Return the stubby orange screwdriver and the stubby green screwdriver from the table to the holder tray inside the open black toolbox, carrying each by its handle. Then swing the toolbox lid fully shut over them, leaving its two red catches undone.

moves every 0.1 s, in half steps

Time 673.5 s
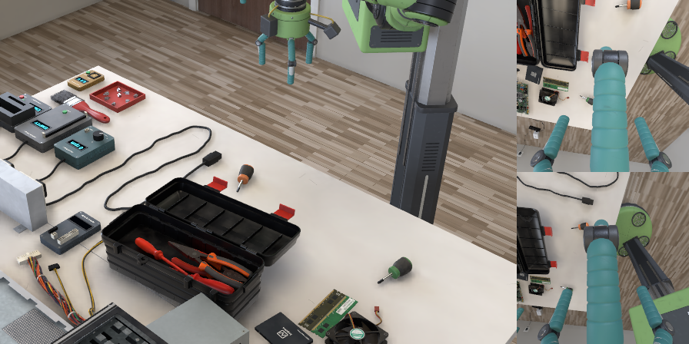C535 R487684705500600500491500600102e499642773 L513698638500600500491500600102e576644608

hold
R500506500 L500506500
R500520500e500518500 L500520500e500518500
R500538500e500538500 L500538500e500538500
R500554500e500554500 L500554500e500554500
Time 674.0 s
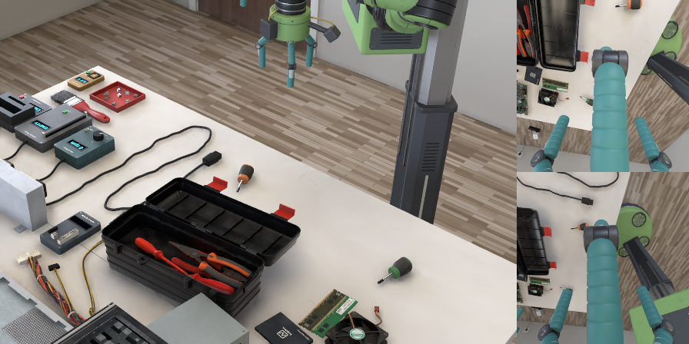C535 R487687705500600500491500600102e499645773 L513701638500600500491500600102e576647608

R500558500e498558501 L499560498e500558500
R500556500e500554500 L500556500e500556500
R500544500e502548499 L500544500e501548502
hold
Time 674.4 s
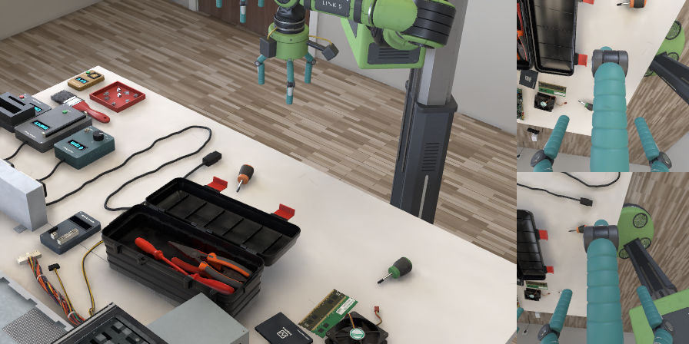C535 R487697705500600500491500600102e499655773 L513711638500600500491500600102e576656608

R500508500 L500508500
hold
hold
hold
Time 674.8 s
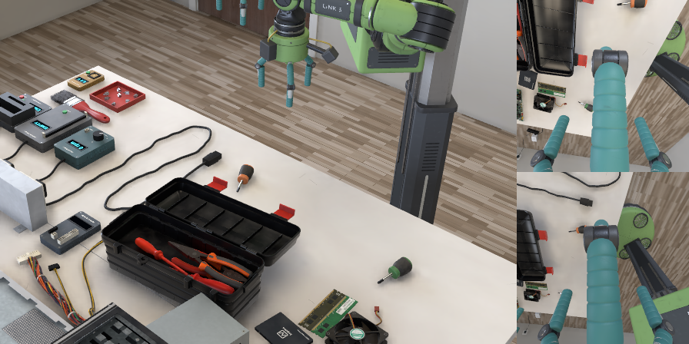C535 R487698705500600500491500600102e499656773 L513712638500600500491500600102e576658608

hold
R502500515 L510522501
R508500533 L523544500
R512500556 L540576502
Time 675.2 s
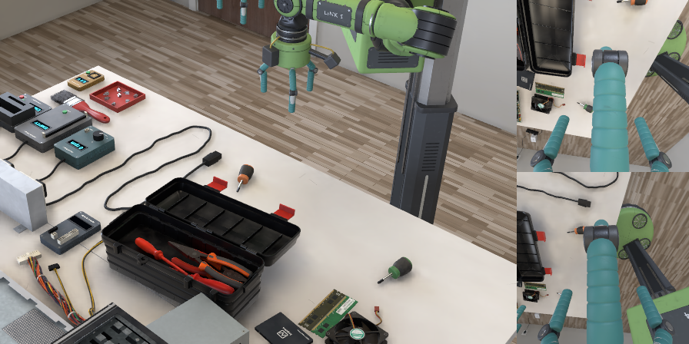C535 R488698708500600500491500600102e499656775 L515716638500600500491500600102e577660607

R516500570 L550596506
R516500574 L554618512500498500500e533568481
R516500570 L550630522500494500500
R513500557 L538638533499486498500
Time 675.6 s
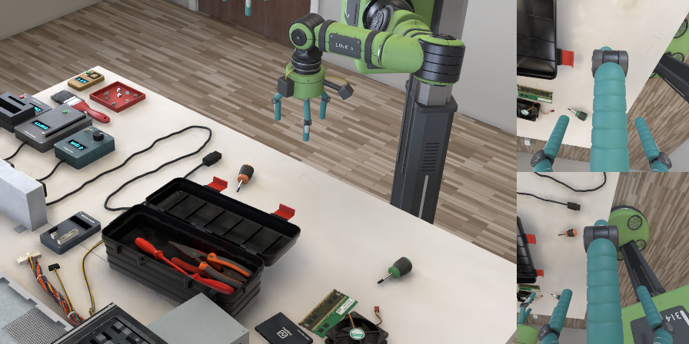C535 R490698721500600500491500600102e499657787 L523737640500600500489500599102e582672603

R509500543 L519638544499482498488
R504500526 L495620551502478499500
L479598552500474500500
L469580553501470502491e440692508
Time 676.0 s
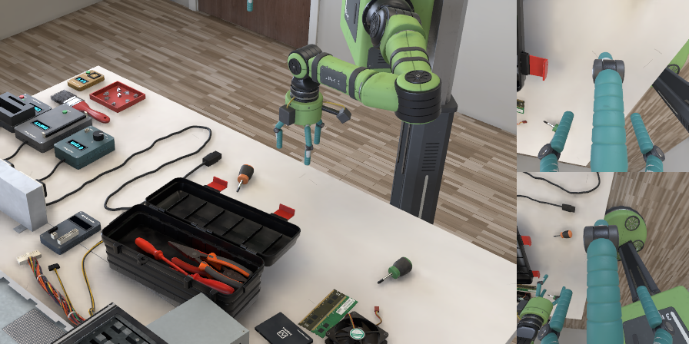C535 R491698725500600500491500600102e499657793 L523757649501600501476500597087e575691600

L451574566498466501500e416692535
L428570582498460501490e394670560
R501502502 L408564596500456500500e374646579
L397558598500454500493e371596581
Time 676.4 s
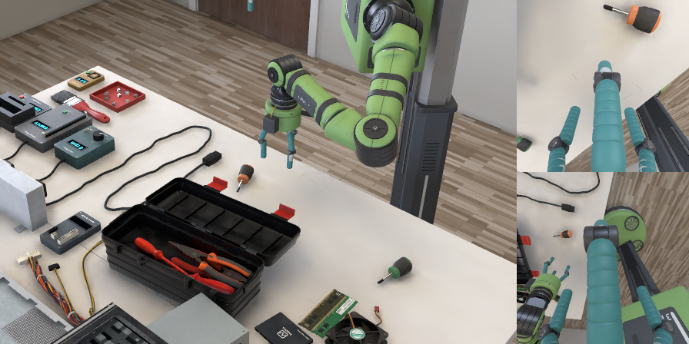C535 R491698725500600500491500600102e499657793 L511769662500600501453500588068e558723608

L399548589500456500500e380554575
L408540580498460501497e395528566
L428532563498468501500
L447524548499476503500
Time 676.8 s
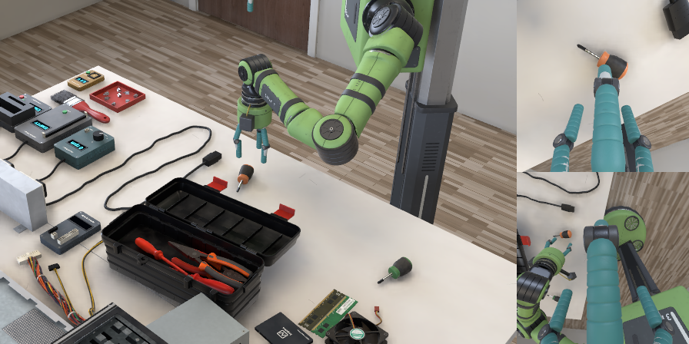C535 R491698725500600500491500600102e499657793 L495776676501600499434501575061e539730621

L468514528501486502500
hold
hold
hold
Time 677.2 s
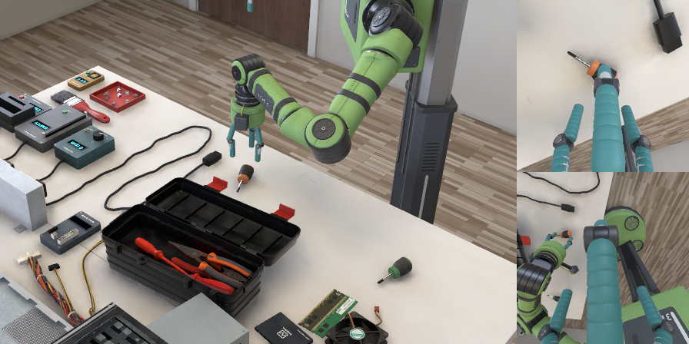C535 R491698725500600500491500600102e499657793 L493777678500600500431500572061e536732625

hold
L499522503500498500500
L500546504
L500568504
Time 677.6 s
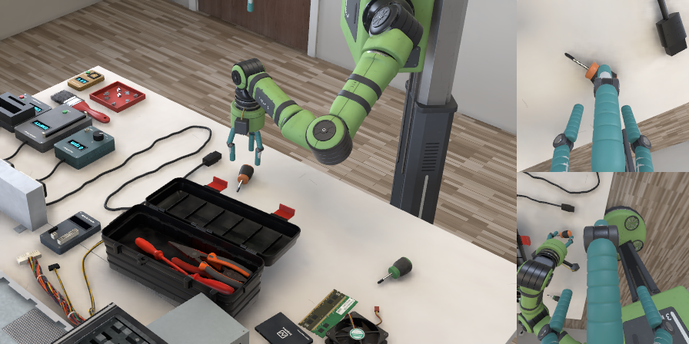C535 R491698725500600500491500600102e499657793 L493782679500600500430500572061e536734625

L500572504500498500500
L499562503
L501548502
L500526500
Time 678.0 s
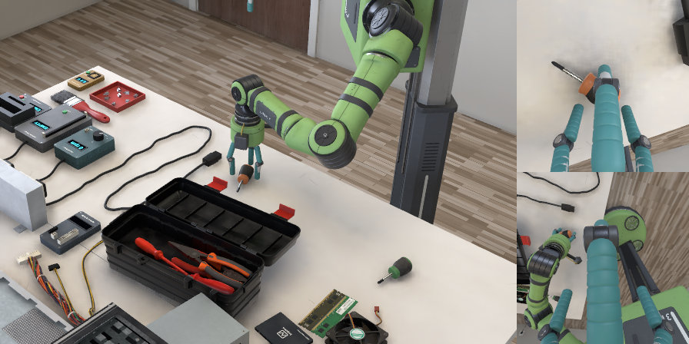C535 R491698725500600500491500600102e499657793 L492792679500600500430500571061e539737627

L500512500500500500470
hold
hold
hold
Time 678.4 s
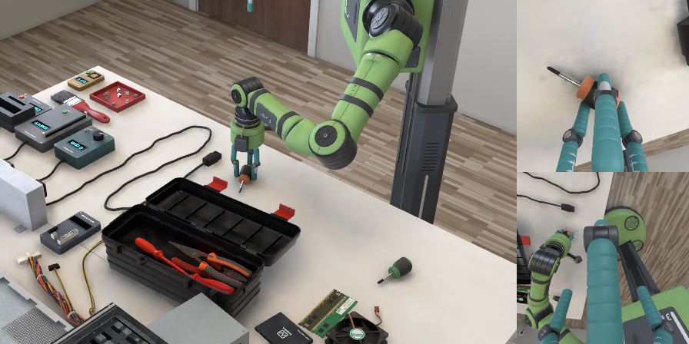C535 R491698725500600500491500600102e499657793 L493793679501600500430501571039e539738627

L500496500
L500476500
L500450500
L496414498501500502500
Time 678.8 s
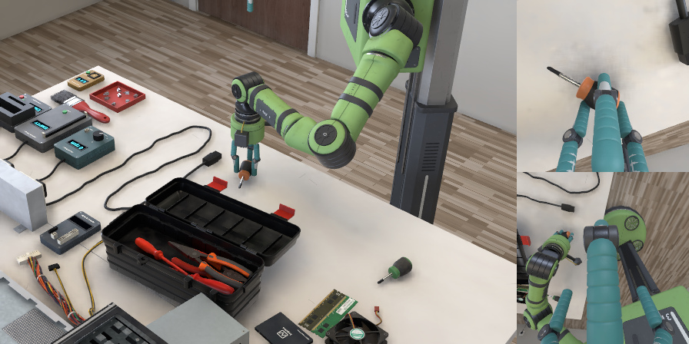C535 R491698725500600500491500600102e499657793 L492788679500600500430500571039e538737627

L492390491501498502500e472448480
L476380468499492503500e469426467
L458384441498486504500e475408457
L437414412499480505500e492420458
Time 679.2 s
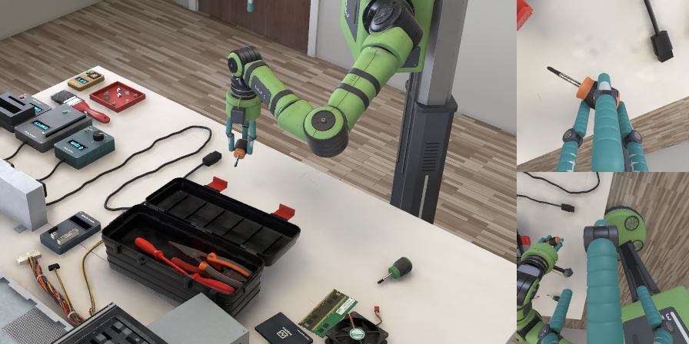C535 R491698725500600500491500600102e499657793 L488768673498600499426499568039e534726622

R499500498 L420444392498474508500e506440464
L412476378499472510500e513460471
L407488374498470513500
L407496374498470513500
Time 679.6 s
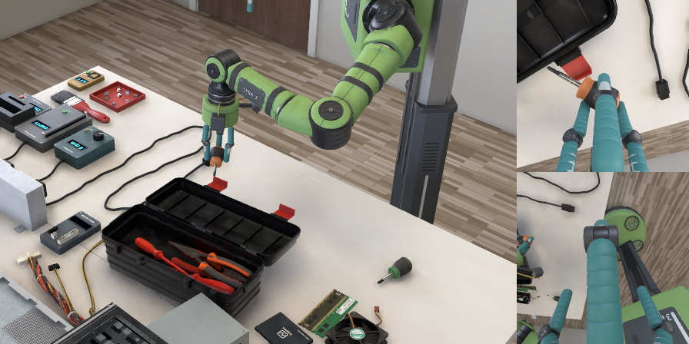C535 R491698725500600500491500600102e499657793 L473763653493600499416495555039e535717616

L407498374496470514500
L407498374495470512500
L406498372495470512500
L406498372495470512500
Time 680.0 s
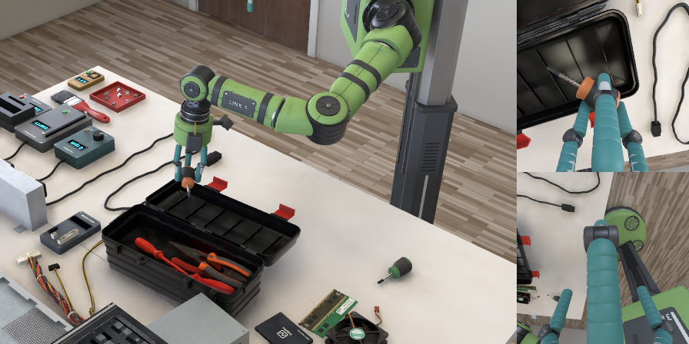C535 R491698725500600500491500600102e499657793 L457763631487599496408490539039e533715617

L407500374496470514500
L413500384495472512500
L423500397495474512500
L438498418496480509500
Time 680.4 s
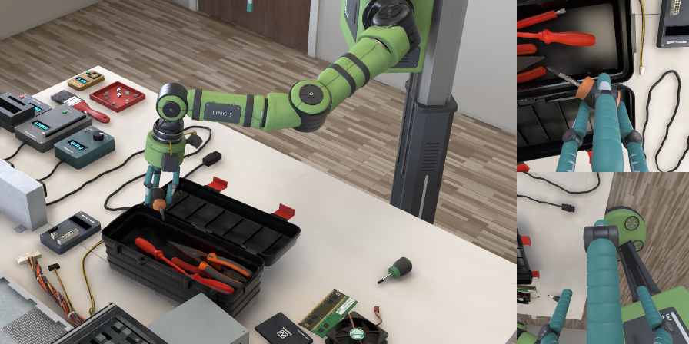C535 R491698725500600500491500600102e499657793 L442763611482598492404484523039e523711624

L455498439495484508500
L473498465
hold
hold
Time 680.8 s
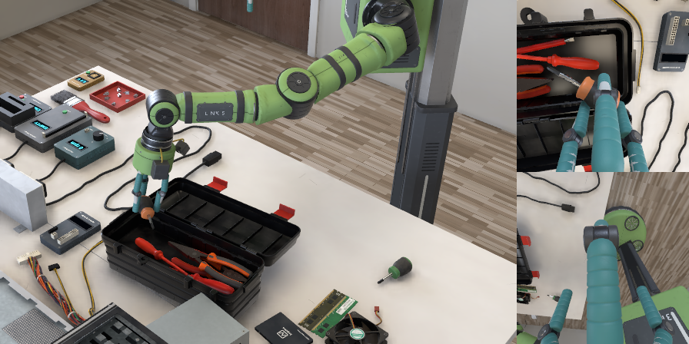C535 R491698725500600500491500600102e499657793 L438763605480598490403482518039e517708630

hold
hold
L499520503500502500500
L498540508500504500500
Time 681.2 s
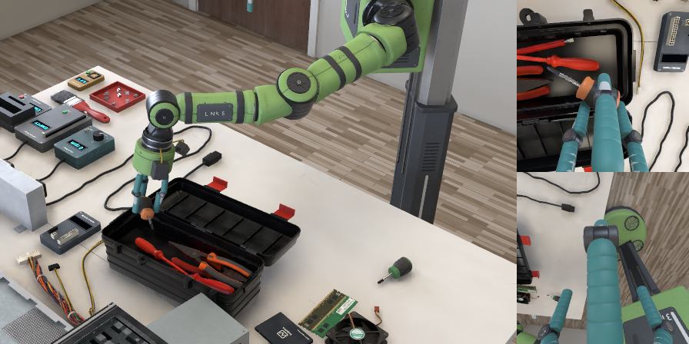C535 R491698725500600500491500600102e499657793 L438764605480597490403482519039e517708630

L498560508
L497566506
L499560503
L500550500
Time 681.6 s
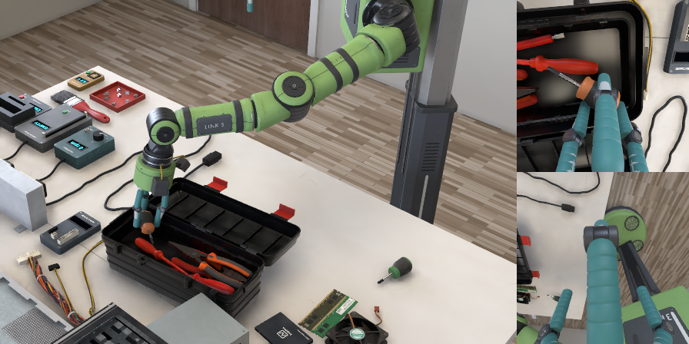C535 R491698725500600500491500600102e499657793 L437775606480597490404482520039e515712633

L500536500
L502528499
hold
L499510503500500500510
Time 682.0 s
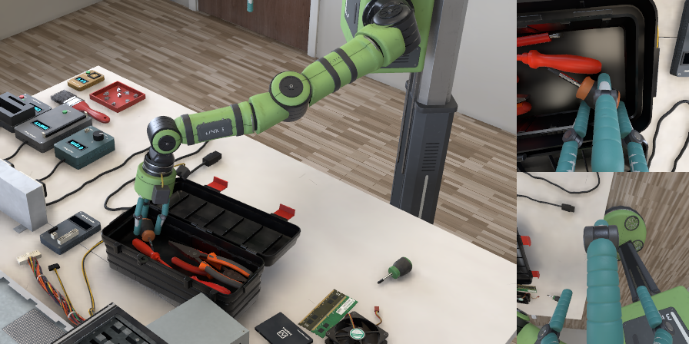C535 R491698725500600500491500600102e499657793 L438779606480597490404482520039e514713636

L501504502500500500507
hold
hold
L499498503
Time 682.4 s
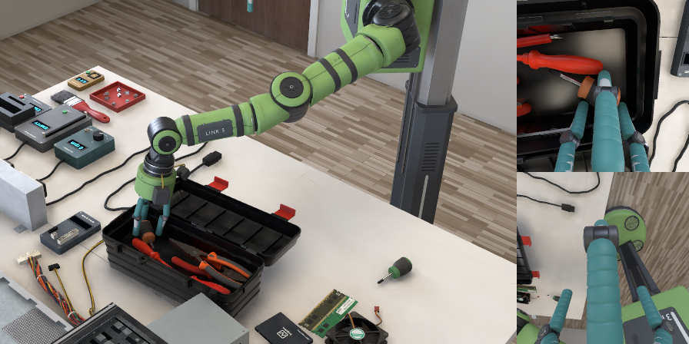C535 R491698725500600500491500600102e499657793 L438779606480597490404482520045e514713635

L499486503
L499470503
L499454503
L502444499
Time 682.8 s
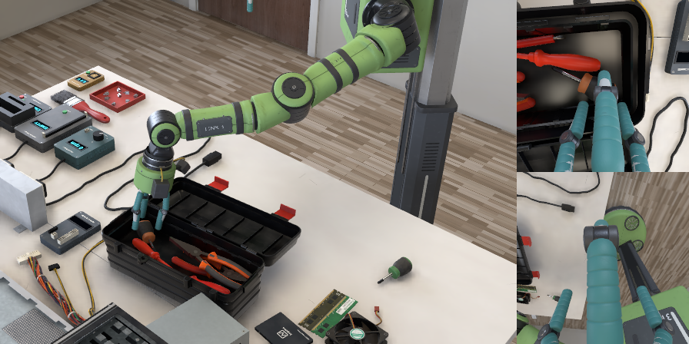C535 R491698725500600500491500600102e499657793 L437774606480597490404482520046e515712634

L506430499500502500500
L514418496499504498500
L541418495501510497500
L572426492500518496500e576492420
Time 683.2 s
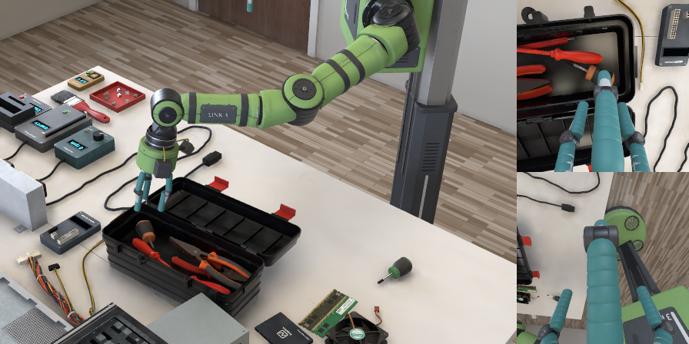C535 R491698725500600500491500600102e499657793 L441761605480597490404483523046e519710627

L610454489500526493500
L634486486500534493503
L648514487499536491500
L652524487499538491500
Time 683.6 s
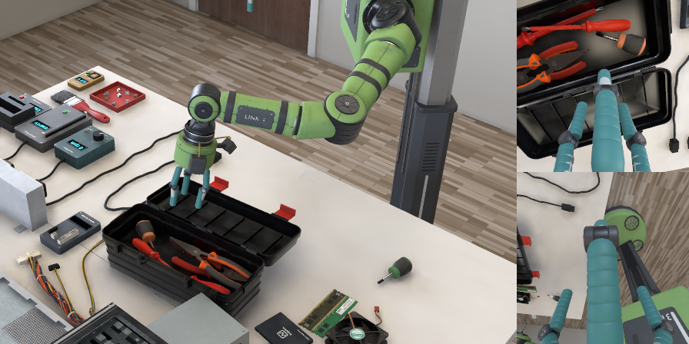C535 R491698725500600500491500600102e499657793 L463758603482598492410486541049e540711611

L651526488501538490500
L652526487501540490500
L651528488502540492500
L652528487500540493504
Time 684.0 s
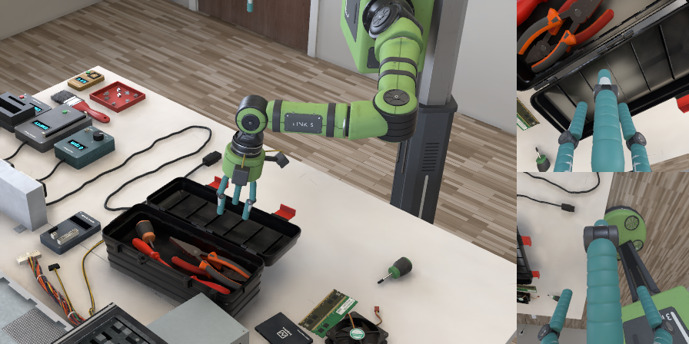C535 R491698725500600500491500600102e499657793 L489763601485599496421491561049e565703602

L651528485501538490500
L651526485501538490505e595382504
L651526485501538490500e584390516
L651526485500538493500e580400525
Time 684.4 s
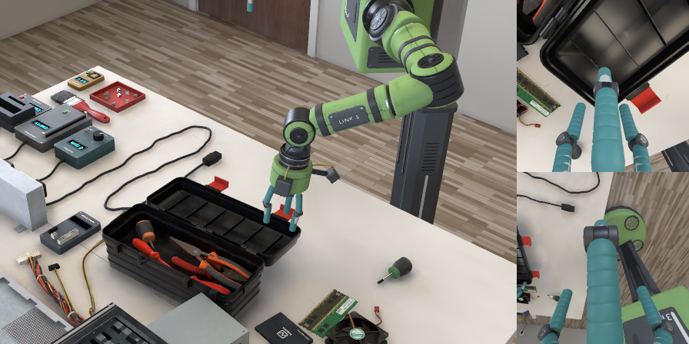C535 R491698725500600500491500600102e499657793 L515767599489599498437494577054e583683601

L651526485500536493500
L651526485500536493503
L650526486499536491500
L650526486499538491500
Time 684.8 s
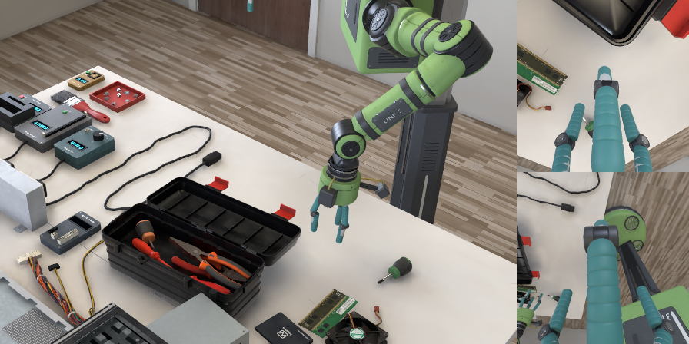C535 R491698725500600500491500600102e499657793 L541772596493600500455497589057e594668607

L650526486499538491500
L650526486499538491500
L641524484498536492500
L629522487499532494504
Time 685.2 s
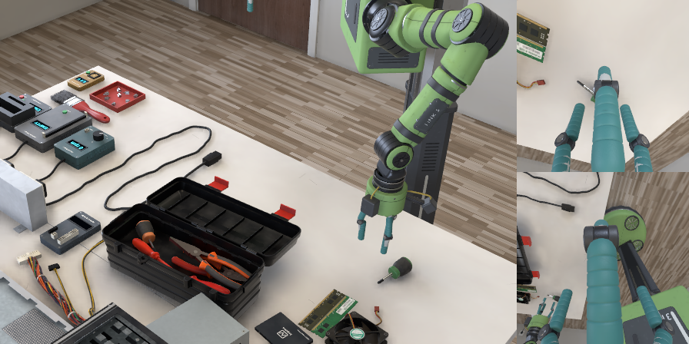C535 R491698725500600500491500600102e499657793 L566776594497600500476499597057e602662612

L605518489499528494500
L579514493500520496500
L549508497500514496500
L524504497
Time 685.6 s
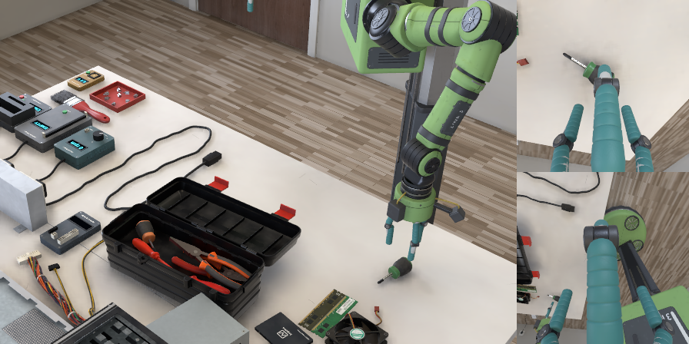C535 R491698725500600500491500600102e499657793 L579778593500600500487500599061e607661615

hold
hold
hold
L497520499500496500500
L495540499500494500500
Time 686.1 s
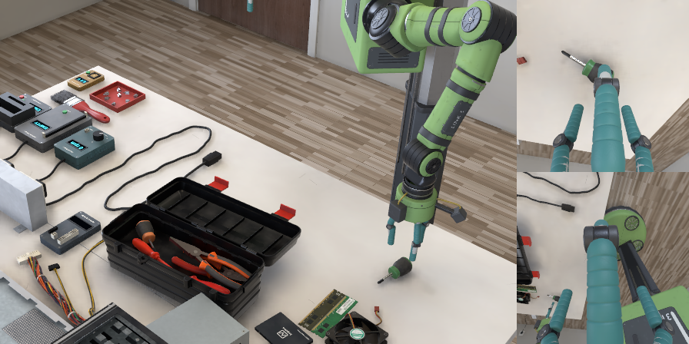C535 R491698725500600500491500600102e499657793 L580779593500600500487500599061e606661615

L492560498500492500500
L494566497
L496558498
L500544500
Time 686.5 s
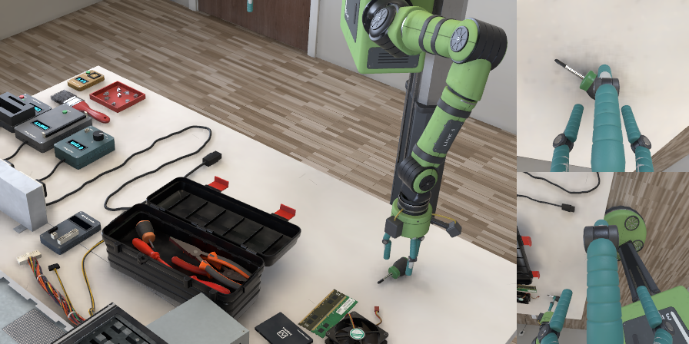C535 R491698725500600500491500600102e499657793 L579790592500600500484500599061e601668609

L500524500
L500512500500500500470
L500502500
hold
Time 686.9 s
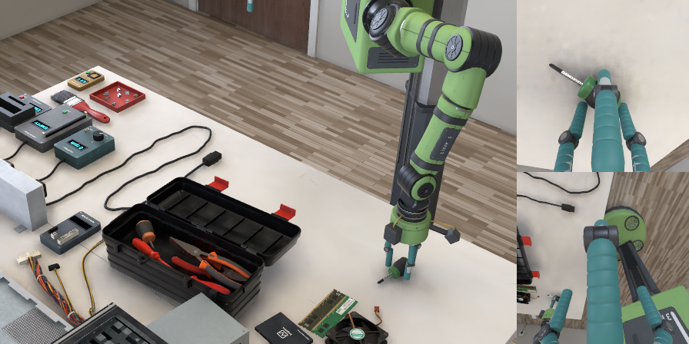C535 R491698725500600500491500600102e499657793 L579793592500600500484500599040e599671608

hold
L500496500
L500478500e518486510
L500452500
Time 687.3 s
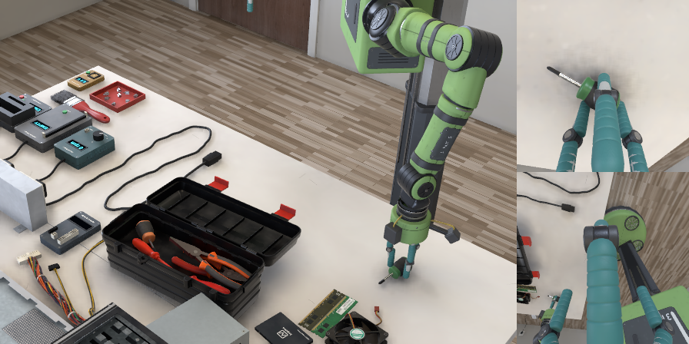C535 R491698725500600500491500600102e499657793 L579792592500600500484500599039e600670608

L497418499
L489394502
L464380502498506501500
L435384504498510501500
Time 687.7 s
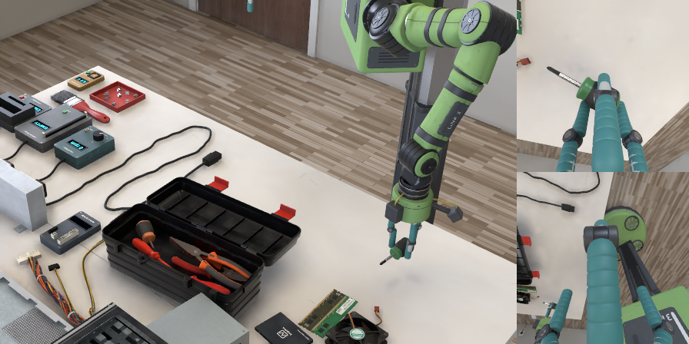C535 R491698725500600500491500600102e499657793 L577776592500600500484500599039e607660615

L398412504498518501500
L372444503499522503500
L353474503499524503500
L347490504498526504500
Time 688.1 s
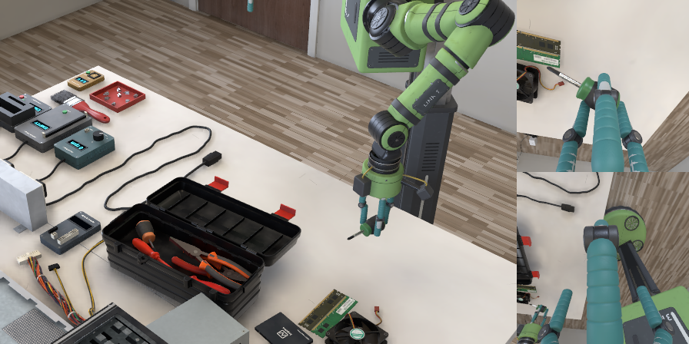C535 R491698725500600500491500600102e499657793 L558764593499600499496501600039e603657615

L345498505497526502500
L346500507498526504500
L346498507498524504500
L348498506496524505500
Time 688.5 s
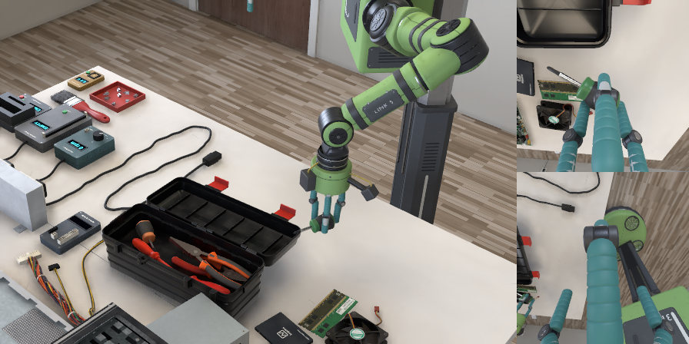C535 R491698725500600500491500600102e499657793 L531763594498600498512503599039e590669606

L348498506496524505500
L347498504496526505500
L347498504498526504500
L347498504497526502500
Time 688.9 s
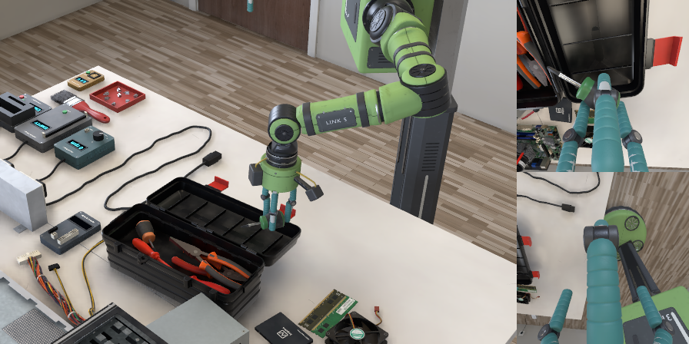C535 R491698725500600500491500600102e499657793 L505763594496600497527504596039e576691600

L348500506495524503500e367632527
L346500507495524503500
L345498508493526504500
L346496507495526503500
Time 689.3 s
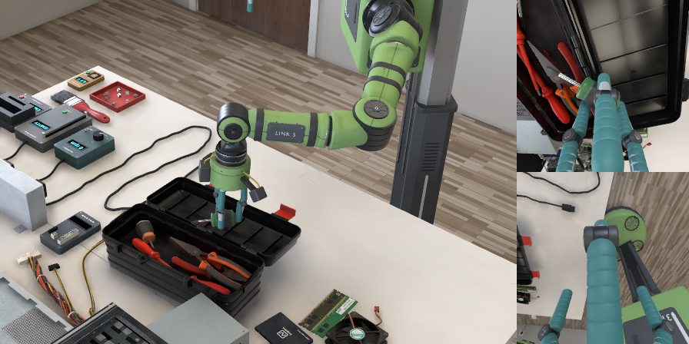C535 R491698725500600500491500600102e499657793 L479763595494600496540506591039e551711607

L358496507495524503500
L372496503496522505500
L399496502494518506500
L426496500493514504490
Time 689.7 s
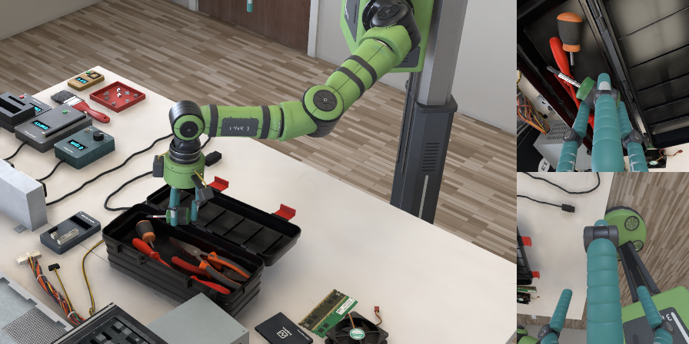C535 R491698725500600500491500600102e499657793 L456763597493600497552507585039e527711620

L457496498495508503500
hold
hold
hold
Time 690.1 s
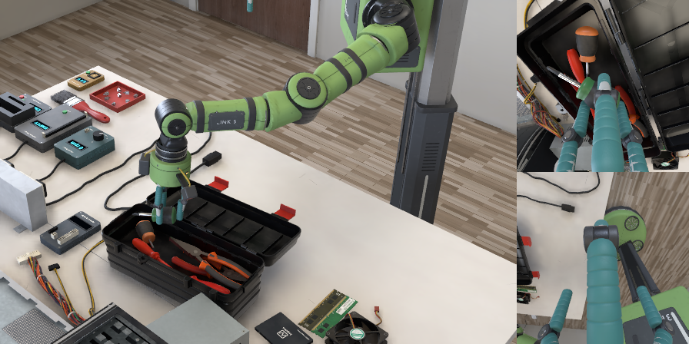C535 R491698725500600500491500600102e499657793 L451763597491600495555509583039e521708625

hold
hold
L500498500
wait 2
L503518498499508498500
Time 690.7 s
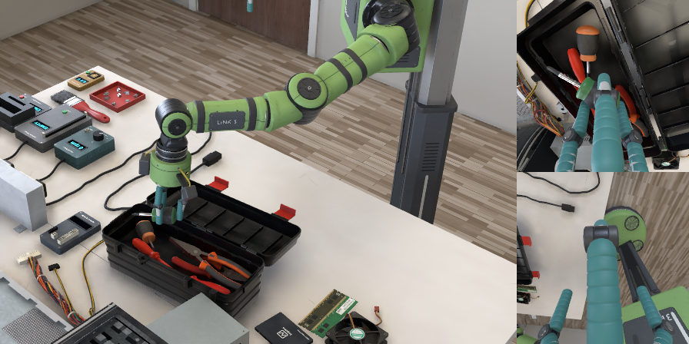C535 R491698725500600500491500600102e499657793 L451763596491599495555509583039e521708625

L505538497499514498500
L505560497
L501564497
L502560499500502500500
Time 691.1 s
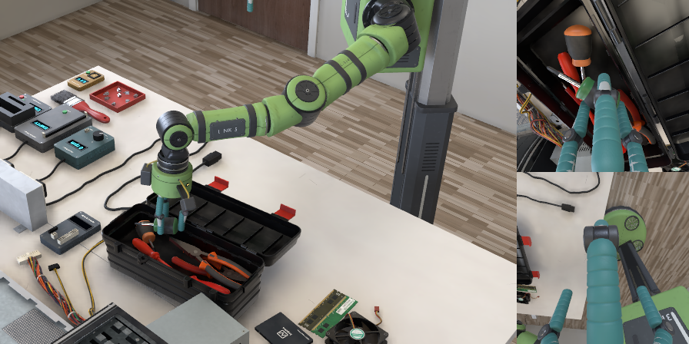C535 R491698725500600500491500600102e499657793 L451771596492600495560509580039e520711627

L500546500
L500534500
L500526500
L500516500
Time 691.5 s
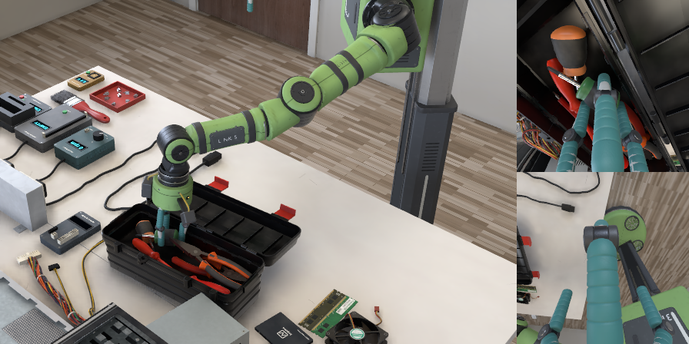C535 R491698725500600500491500600102e499657793 L451778596491599495560510580039e519712629

L503512501501500497510
L504510502500502496507
hold
hold
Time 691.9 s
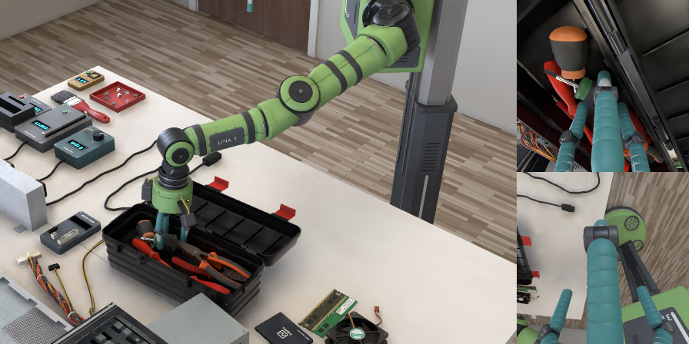C535 R491698725500600500491500600102e499657793 L451779596492600495560509579046e518712630

L503496501
L503484501
L502470499
L500458500
